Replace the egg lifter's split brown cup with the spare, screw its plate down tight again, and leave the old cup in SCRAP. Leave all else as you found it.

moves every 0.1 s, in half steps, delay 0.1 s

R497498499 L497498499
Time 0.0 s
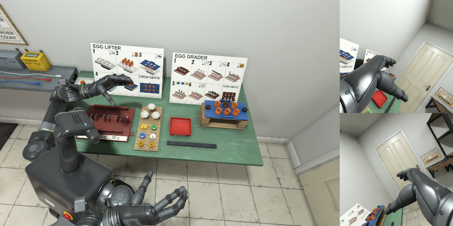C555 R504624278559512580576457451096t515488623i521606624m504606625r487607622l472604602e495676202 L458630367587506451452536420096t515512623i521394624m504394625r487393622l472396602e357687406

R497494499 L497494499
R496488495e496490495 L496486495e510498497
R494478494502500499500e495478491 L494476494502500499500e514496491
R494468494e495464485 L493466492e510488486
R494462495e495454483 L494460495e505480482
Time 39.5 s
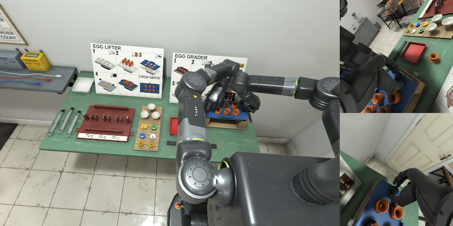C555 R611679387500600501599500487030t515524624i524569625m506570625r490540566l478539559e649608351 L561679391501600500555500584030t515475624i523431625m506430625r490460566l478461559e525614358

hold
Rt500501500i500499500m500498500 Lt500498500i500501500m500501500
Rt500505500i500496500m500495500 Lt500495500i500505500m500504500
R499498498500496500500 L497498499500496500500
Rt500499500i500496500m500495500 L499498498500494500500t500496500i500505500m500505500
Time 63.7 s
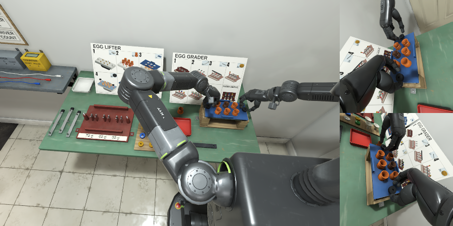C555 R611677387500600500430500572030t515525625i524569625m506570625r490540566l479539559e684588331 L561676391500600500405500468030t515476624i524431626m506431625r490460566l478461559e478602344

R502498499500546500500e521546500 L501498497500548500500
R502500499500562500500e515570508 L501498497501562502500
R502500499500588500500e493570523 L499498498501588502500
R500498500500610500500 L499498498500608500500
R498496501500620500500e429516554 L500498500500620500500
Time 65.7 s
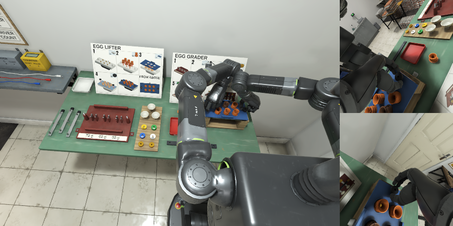C555 R611679387500600500599500489024t515527625i524565626m506567626r490540566l479539559e649608351 L561679391500600501553499585023t515473625i524435626m506435625r490460566l478461559e525613358

R501498497500494500500t501509498i499497499m500497498l500500499 L499498498t501492498i499504499m500502499r500500499
R501498497500494500500t502520494i499493497m500493496r500500497l501501498 L499498496500494500500t502481494i499509497m500507497r500500497l501499498
R499498498500488500500t503530490i498489496m500490495l501500497 L499498496500486500500t503473490i498514495m499511495
R501498497500450500500t503529489i498488496r500500497l501501497 L499498496500450500500r500500497l501499497
R502496499502408499500t503530488i498486495m499488495r500500497e542464487 L499498496500408500500t504474490i498514495m500511496r500500497e466512500
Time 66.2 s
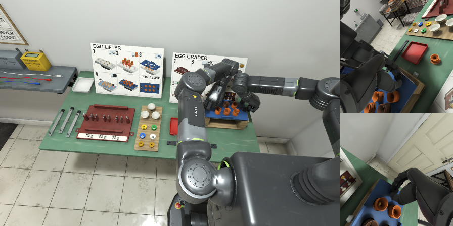C555 R611679387500600500600500498019t515530624i523564625m506564624r490540563l479539557e650608351 L561679391500600500546500589019t513470624i524436625m506437624r490460564l479460557e525614358

R504496499502382499500t503528489r500500497l500500498 L499498496502382499500t505475491m500510496l500500498
R501496497502376499500t502527490i498486496m499489496r500500497l500500498e573460473 L499498498502374499500t506476492r500500497l500500498
R501496497499374498500t502525490i498487496m500491496r500500497l500500498 L497498499500374500500t506477492i498513496m500509496r500500497l500500498e392504482
R501496497499374498500t501523492i499488497m500492497l500501498 L499498498499374498500t506480493i498511496m500508497l500500498
R501496497500374500500t500520493i499489496m500493497r500501498l500501498e597484448 L499498498501374497500t505481494i498511497m500507498r500499497l500499498e377492463
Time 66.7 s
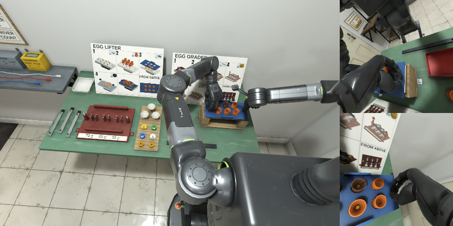C555 R611679387500600500554500584019t516530624i523565625m506563624r491540559l479540554e665599346 L561679391499600501448499586019t513470624i525437625m506436624r491460559l479460554e508616357

R501498497503374501500t500519494i499489497m500493498l500501498 L499498498501374497500t505483495i498510497l500499498
R501496497503386501500t500517495i498491497m500494498r499501498e572488450 L499498498501386497500m499506498e405476459
R501496497502394499500t500516495r499501499l500501499 L499498498501394497500t504484495r499499499l500499499
R499498498500408500500t500515496m500494498e521466474 L499498498501410497500t504485495i498509497
R499498498501430502500r500502499e498458488 L501498497501432497500i498510497m500505498r499499499
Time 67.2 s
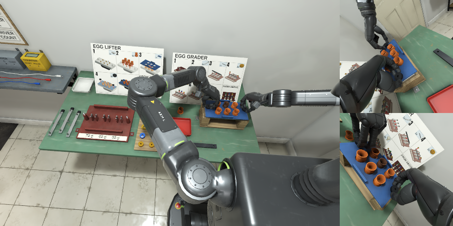C555 R611679387501600500459501591020t515530624i523565625m506564625r490542557l478541551e684595334 L561679391499600500400499502019t515470624i525436625m506437624r490459557l478458551e482611347

R499496498501448502500t500517495i499490497m500493497 L501498497501448497500t504485496i498509497r500498499
R499496498501458502500 L499498498500456500500t503486497i498508498m500503499e498454492
R500496500501460502500 L499498498500458500500t503485496i498509498m500504499
R500496500503460501500e522540497 L501498497500460500500
R500496500502458499500e540576494 L501498497500458500500t503486496
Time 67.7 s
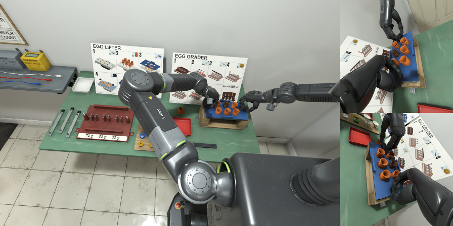C555 R611679387500600500422500562020t514530624i524564625m506564625r490543556l478542551e684591332 L561678391500600500410500456019t515471624i524436626m506437625r490457556l478458551e479598344

R500498500500454500500 L501500497500454500500t503487496i498508497m500503498e513466500
R499498498500452500500t501516495i499492498m500494498 L501500497500452500500t503487497m500503499e496506499
R499496498502450499500 L499498498500450500500e485538500
R499496498502448499500 L500498500502448499500t504483495i499509497m500505498e486550502
R499498498500442500500 L500498500502442499500t504480494i499511497m500507498e494552506
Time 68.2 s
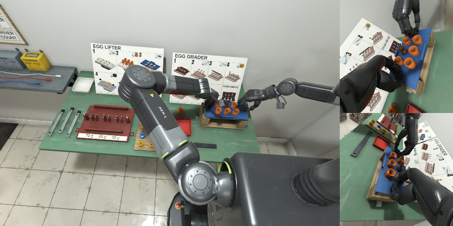C555 R612679387500600500404500529020t514530624i524564625m506564625r490543556l478542551e688604332 L561678391499600500432500427020t515471624i523436625m506437625r490457556l478458551e480596344

R499498498500422500500 L500498500502422499500m500506498
R499498498500404500500 L500496500500402500500e541528529
R499498498500390500500t501514496m501495498 L501496502501388497500t504482495i498510497m500505498e567516540
R499498496501382497500 L501496502502380499500t504483495i498509497m500504498
R497498497501374497500e387508554 L501496502502374499500t504485495i498508497e604518543
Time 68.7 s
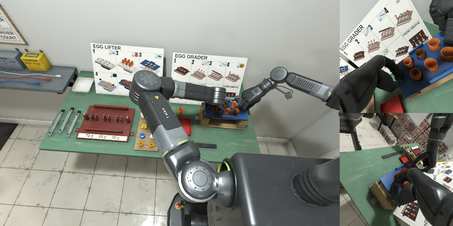C555 R612679388499600501416500445020t515529624i524564625m506564625r490543556l478542551e674616343 L561679391501600500513500401019t515471624i524437625m506437625r490457556l478458551e490606351

R497498497499374498500 L500496500500372500500t504486496i498507498m500503499
R499496496499376498500e384496539 L499494498500374500500e600524531
R499496496501376497500 L499496498499376503500t505482495i499508498m500504499e603496522
R499494498503374495500 L499496498499374503500t505481494e599484515
R499494498503378495500 L499494498498378501500t504482495i499509497m500504498e585490509
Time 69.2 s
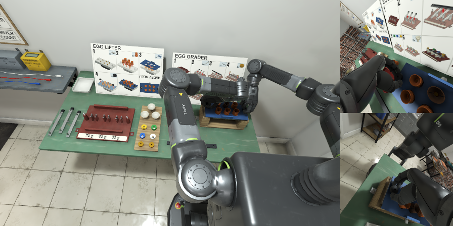C555 R611678387498600500499500400020t515529624i524564625m507564625r490543556l478542551e652615351 L561678391500600501589500455020t515472624i523437625m506438624r490457556l478458551e510609357

R499496498501418496500 L499492498498418501500t504483495e549496503
R500492500501464496500 L499490498498464501500e525490500
Le508494500
Lt504482495i498510497m500505498
R501500497
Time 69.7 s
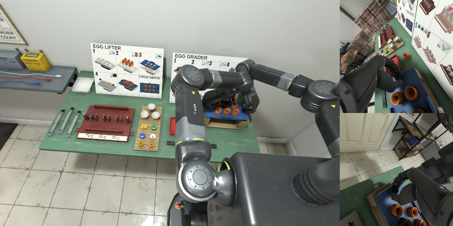C555 R611677387500600500546500411020t514529624i524564625m507564625r490543556l478542551e644612352 L561677391500600501600500502019t515471624i524436625m506437624r490457556l478458551e521606358

Lt504481494i498511496
Rt503515496 Lt503482494
hold
hold
R499484496e499500503 L499484496t503480494i499512497m499506498e499486498
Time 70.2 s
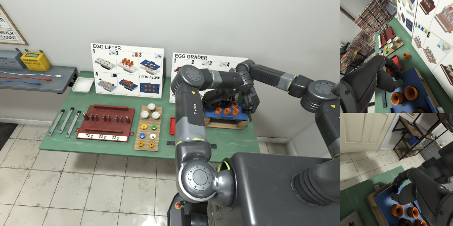C555 R611678387500600500546500411020t515529624i524564625m507564625r490543556l478542551e644612352 L561677391500600501600500502019t516471624i523436625m506437624r490457556l478458551e521606358

R501474496500504500500e506488500 L498470492500504500500t503479493i499512496e499466498
R501474491500524500500e514488498 L499470490500530500500m500507498e486458494
R500482485500548500500e524498497 L499484484498560501500t502487496i498510497m500504499e473466494
R498486482501568502500e540504494 L498488482498580501500e457466490
R500490479501578502500e555506489 L498490480498588501500t503485496i498511497m500505498e450470488
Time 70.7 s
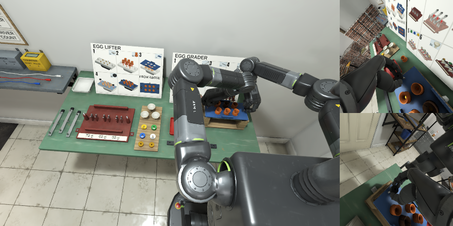C555 R611673386500600500525500403020t515529624i524564625m507564625r490543556l478542551e647610352 L561673390500600501597500474019t516470624i524436625m506437625r490457556l478458551e519599357

R501490477500584500500e569504485 L499490477498592501500t503483495e443472486
R499490477500584500500e575502478 L499490477500592500500m500506498e432484484
R499492477499584503500e581500472 L499492477500592500500t502483495m500505498e424488480
R499492477499584503500e585498465 L498492480500592500500t502484495e421490475
R501492477501586502500e587494458 L498494480500592500500e419490469
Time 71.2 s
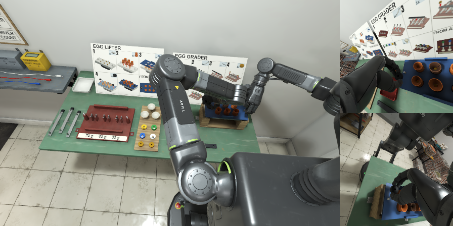C555 R611671380500600500447500415020t515529624i524564625m507564625r490543556l478542551e669611345 L561671384500600500541500409019t516470624i524435626m506437625r490457556l478458551e499592352

R500494475501586502500t503514496m499496499e587492451 L499494477500592500500t501485496e413496464
R501494468501582502500e584490446 L498494473500592500500e420500460
R499496458501578502500e580486441 L499494469500590500500e424498457
R500502439501580502500e583480430 L496500455500590500500i498510497e429498455
R500506420501580502500 L498504440500590500500e438498457
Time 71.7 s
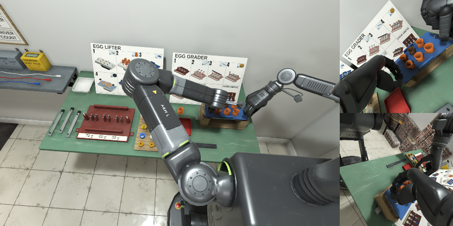C555 R611671373501600500407501464020t516529624i524564625m506564625r490543556l478542551e686608335 L561670378499600501469500405019t515471624i524436626m506437625r490457556l478458551e483591344

R499510418501574502500 L499508435500584500500t502486496m500504499e451504463
R499512425501568502500t501515495 L498510440498574501500i499509497e464502472
R499518437499558503500 L499514450498566501500e479492481
R498526448499548503500 L498518459498562501500m500504498e501476491
R498538454498538501500t502516495i498490497m500494498e510502486 L499522465498560501500e523456501
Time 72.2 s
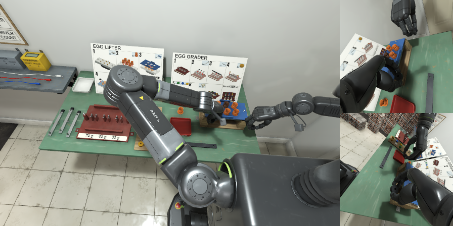C555 R611675355500600501403500523020t515530624i524565625m506565625r490543556l478542551e700600319 L561673363499600501416500445019t515471624i524436625m506437625r490457556l478458551e472590336

R497552465498528501500t502517495i498489497e511536494 L501536470497550499500
R499580477498516501500i498489496m500493497e504564505 L502570474499528498500e500550521
R500598487500506500500e496572514 L500602479e475624520
R499592496e492562515 L496606489t502484495i498510497m500505498e468646512
R497576499t502519494i498489497e492550513 L495594497e484612501
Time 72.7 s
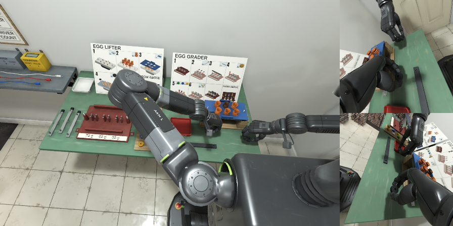C555 R611695348500600500408500539020t515530624i524564625m506564625r490543556l478542551e701613319 L561693357500600500404500471019t515471624i524436625m506437624r490457556l478458551e472604339

R498554501t503521493i498488496m500493497 L497568499e499574503
R499536498t503522493m500492497 L500546500i498511497
R501528497i498487496 L502532499t502485496i498510497
R501520497 L501524497t501489497i498508498m500503499
R502510499 L499512498
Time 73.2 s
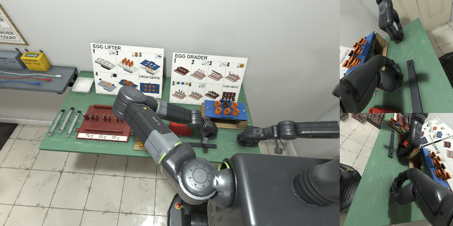C555 R611705348500600500408500539019t515530624i523565625m506564625r490543556l478542551e699619321 L561705357500600500404500471019t515470624i524436626m506437624r490457556l478458551e472615340

Rt502520494i498488496m500493498
Lt502487496i499509497
R499500498t502518494i499488496m500494498 Lt502485496i499510497m500505498
Rt502517495 Lt502483495i499511497
Rt501514495i499491497m500495498 Lt502485496i499510497
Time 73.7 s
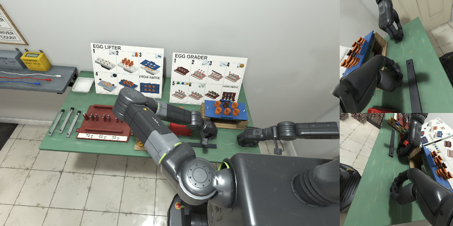C555 R611706348500600500408500539019t515530624i524564625m506564625r490543556l478542551e699620321 L561706357500600500404500471019t515470624i524436625m506437624r490457556l478458551e472617340

Rt500506498i499496499m500498499 Lt501494498i499504499m500502499
Rt501500500i499501500m500501500 Lt500501500i499500500m500499500
Rt500499500i499502500m500501500 Lt500501500i499499500
Rt500499500i499502500m500502500 Lt500502500i500498500m500498500
Rt500498500i500502500m500502500 Lt500502500i500497500m500497500
Rt500496500i500504500m500505500 Lt500504500i500495500m500495500
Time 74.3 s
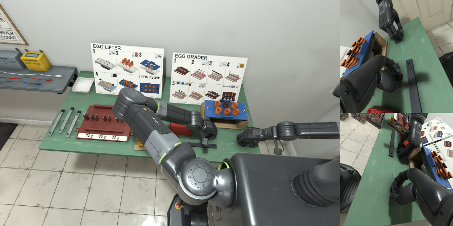C555 R611706348500600500408500539024t515528624i523567625m506566625r490543556l478542551e699620321 L561706357500600500404500471024t515473624i524434626m506435624r490457556l478458551e472617340

Rt500494500i500505500m500505500r500500503l500500503 Lt500504500i500495500m500495501r500501502l500500503
Rt500496500i500503500r500499504l500499504 Li500497500r500502506l501502505
Rr500498507l501497504 Lt500502500m500498501r500502504l501503504
R500496500r500499504l501498505 Lm500499500r500501506l501502504
R500474500500502500500r500500503l500500503 L499482498r500501505l500500503
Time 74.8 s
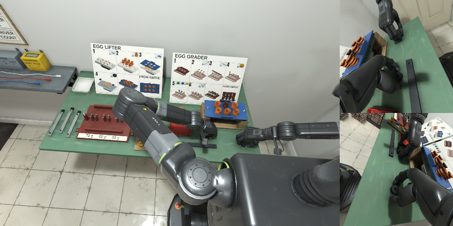C555 R611706348500600500408500539034t515523624i523571625m506572625r490542560l478540555e699620321 L561706357500600500404500471033t515477624i524429626m506430625r490459560l479460555e472617340

R501446502501504502500r500500502l500500503 L497460499l500500503
R500412508504512505500r500500502 L484438501507504502500
R501390516507524510500 L466426504513510502500r500500501e456458461
R494378529509534516500r500499501 L452416507520516502500e441466439
R486380542509540516500r500499501e514486477 L443412512522520504500l500500501e435476428
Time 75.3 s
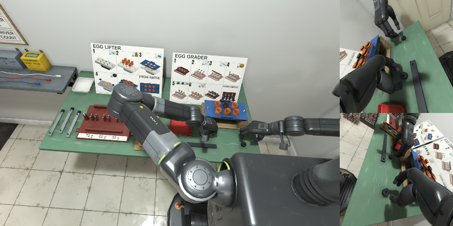C555 R611688351495600504413494550034t515522624i523571625m506572625r490542565l478539559e705613313 L556693358500600507403501475034t515477624i524429626m507429625r490460566l479461559e464608333

R467408561505552509500e480486529 L440418523525522505500e447474431
R449444577501566502500r500499501e444498581 L441428538524520503500e460476439
R429468594497576499500e403504619 L444436555524520503500e470482451
R419484603496580499500e372510626 L446444569522520504500
R418492599497576499500e362506615 L453454569520520504500
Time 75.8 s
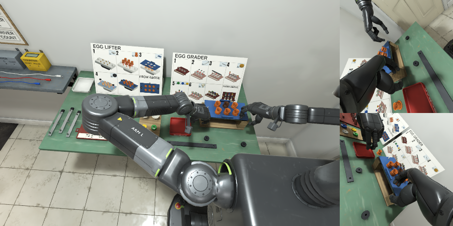C555 R602671367493599509445488583034t515522624i523571625m506572625r490540566l478539559e695612326 L543675366500597526400502491034t515477624i524429626m507429625r490460566l478461560e454604320

R426492590499568498500 L459458563520518504500
R445496566499552498500 L470472545516514503500
R461494544499538498500 L479474534513508502500
R482498522499522498500 L491486518
R494500508 L500494506503502501500
